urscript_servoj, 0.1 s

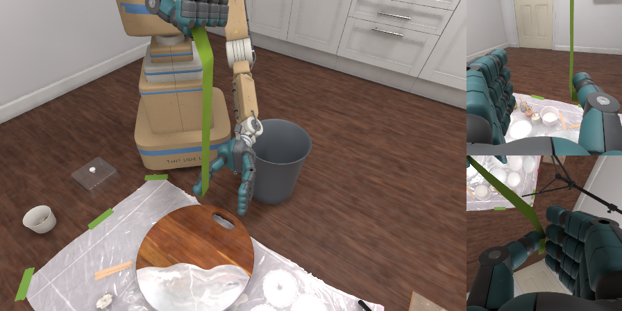R joints 101 2 52 18 -94 -22, 806 105 960, 56 30 -77, 38 73 57, 3, tips 0 -15 181, 43 13 183, 14 13 183, -14 13 183, -43 13 183. L joints 36 9 49 -45 29 141, 801 133 513, 89 -46 0, -46 -89 0, 101, tips 0 61 190, 43 -66 190, 14 -66 190, -14 -66 190, -43 -66 190. Torso joints 214. Camera 1235 99 1095, -69 11 -72, 15 99 0
servoj([1.7600, 0.0277, 0.9056, 0.3060, -1.6401, -0.3880]) # right
rq_move(251) # right
set_thumb([0.000, -0.015, 0.181]) # right
set_index([0.043, 0.013, 0.183]) # right
set_middle([0.014, 0.013, 0.183]) # right
set_ring([-0.014, 0.013, 0.183]) # right
set_little([-0.043, 0.013, 0.183]) # right
servoj([0.6357, 0.1569, 0.8499, -0.7811, 0.5141, 2.4548]) # left
rq_move(90) # left
set_thumb([0.000, 0.061, 0.190]) # left
set_index([0.043, -0.066, 0.190]) # left
set_middle([0.014, -0.066, 0.190]) # left
set_ring([-0.014, -0.066, 0.190]) # left
set_little([-0.043, -0.066, 0.190]) # left
set_torso([0.214])

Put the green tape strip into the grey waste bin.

rq_move(254) # right
set_thumb([0.000, -0.006, 0.182]) # right
rq_move(151) # left
set_thumb([0.000, 0.035, 0.190]) # left
set_index([0.043, -0.051, 0.191]) # left
set_middle([0.014, -0.051, 0.191]) # left
set_ring([-0.014, -0.051, 0.191]) # left
set_little([-0.043, -0.051, 0.191]) # left
